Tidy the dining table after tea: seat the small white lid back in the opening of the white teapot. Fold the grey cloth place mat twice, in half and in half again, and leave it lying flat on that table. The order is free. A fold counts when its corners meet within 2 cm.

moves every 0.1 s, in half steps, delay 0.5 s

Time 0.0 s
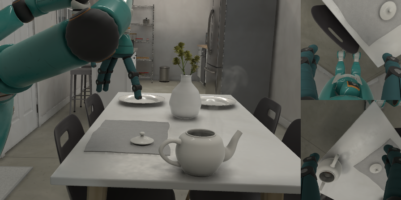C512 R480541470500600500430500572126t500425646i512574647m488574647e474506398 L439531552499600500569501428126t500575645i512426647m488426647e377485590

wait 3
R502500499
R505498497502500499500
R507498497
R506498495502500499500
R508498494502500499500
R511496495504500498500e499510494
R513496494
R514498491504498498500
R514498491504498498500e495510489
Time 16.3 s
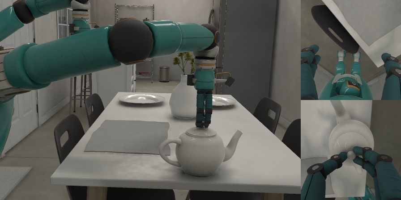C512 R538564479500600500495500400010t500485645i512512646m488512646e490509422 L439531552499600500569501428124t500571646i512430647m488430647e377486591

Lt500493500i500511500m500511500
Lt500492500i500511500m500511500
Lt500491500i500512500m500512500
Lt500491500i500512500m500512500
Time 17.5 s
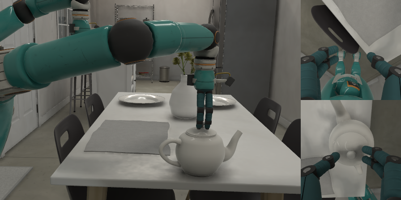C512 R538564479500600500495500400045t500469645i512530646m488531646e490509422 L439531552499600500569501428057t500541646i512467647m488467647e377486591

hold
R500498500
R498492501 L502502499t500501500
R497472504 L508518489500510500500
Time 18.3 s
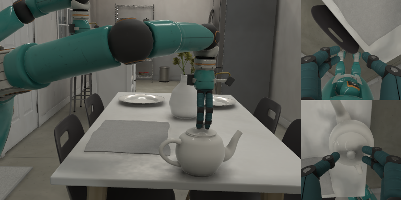C512 R538564479500600500495500400045t500469645i512530646m488531646e490509422 L439531552499600500569501428044t500531646i512470647m488470647e377486591

R431508592 L539582453499542498500
R429530593500502500500e514498549 L539580453499538498500
R430544591e512498549 L538580453501534497500
R432556585 L538580453501530497500
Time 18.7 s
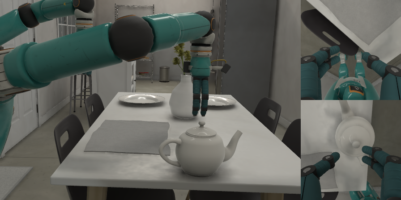C512 R534555484500600501494501400045t500469645i512530646m488531646e490507424 L444541546499600500555501417044t500531645i512470647m488470647e382490589

R437566581 L538580453499530498500
R452580562500502500500 L534582460500530500500
R467590542 L528582467500530500500e529542468
R482588522 L517574479499526498500
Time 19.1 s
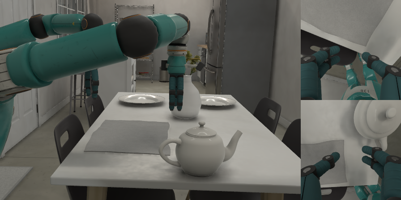C512 R519558503500600500493500400045t500469645i512530646m488531646e493507433 L452559535499600500528500404044t500531645i512470647m488470647e394500584

R493578508 L506564493499520498500
R500564500501500502500 L500552500499512498500
R501550497 L500538500
R501528497 L500522500
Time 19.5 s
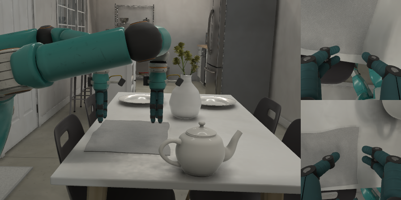C512 R507573519501600499492499400045t500469645i512530646m488531646e495510445 L460577526499600500505500400044t500531645i512470647m488470647e404511576

hold
hold
hold
R500500500 L500502500
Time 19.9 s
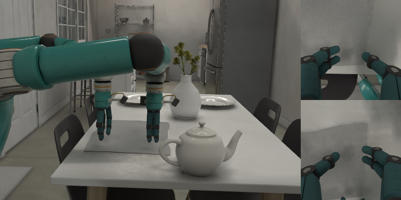C512 R506589521500600499492499400045t500469645i512530646m488531646e497516448 L461590524500600500492500400044t500531645i512470647m488470647e407518573

R506510499 L502510499
R514520496 L504520498
R512524497 L504524498
R504524498 L502524499
R500520500 L500520500
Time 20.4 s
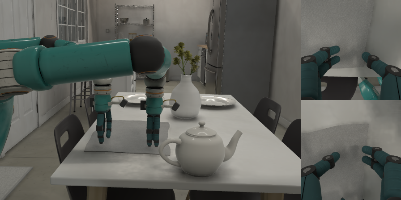C512 R506592520500600500492500400045t500469645i512530646m488531646e497517448 L461591524500600500492500400044t500531645i512470647m488470647e407520574

R500514500 L500514500
R500510500 L500510500
R500510500 L500508500
hold
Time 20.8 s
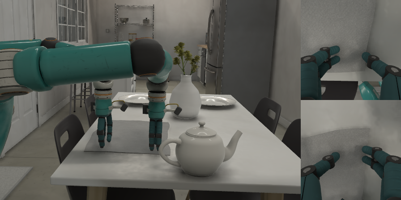C512 R508596520500600500492500400045t500469645i512530646m488531646e497519448 L462596524500600500492500400044t500531645i512470647m488470647e407522573

Rm500499501 L500506500
Ri500500501
Lt500501500
Rt500503501i500497501m500497501 Lt500497500i500503500m500503500
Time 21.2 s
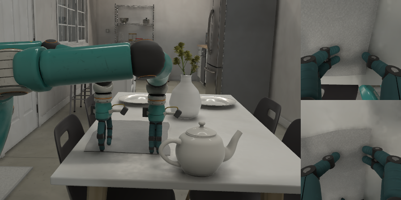C512 R508598520500600500492500400045t500469645i512531646m488531646e498520449 L462598524500600500492500400044t500531645i512470647m488470647e407524573

Rt500504500i500495500m500495500 Lt500495500i500505500m500505500
Rt500505500
R500508500t500506500i500495500m500495500 L500508500t500495500i500505500m500505500
Ri500495500m500495500 Lt500495500i500505500m500505500
Rt500505500i500495500m500495500 Li500505500m500505500
R501508497t500506500i500495500m500495500 Lt500495500i500505500m500505500
Rt500506500i500495500m500495500 Lt500495500i500505500m500505500
Rt500506500i500495500m500495500 L500506500i500505500m500505500
